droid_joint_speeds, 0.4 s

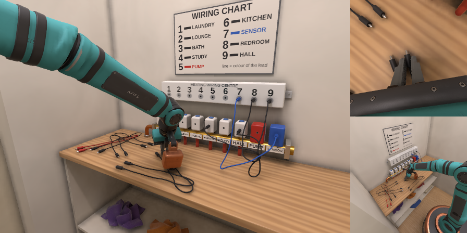R joints 15 9 112 32 47 105, 751 -90 19, 35 31 -88, 65 -76 -1, 12. Camera 80 -456 366, 88 41 -25, 42 -91 -2

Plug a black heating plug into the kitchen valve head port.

[-0.04, -0.15, -0.16, -0.30, -0.06, 1.40, 1.00]
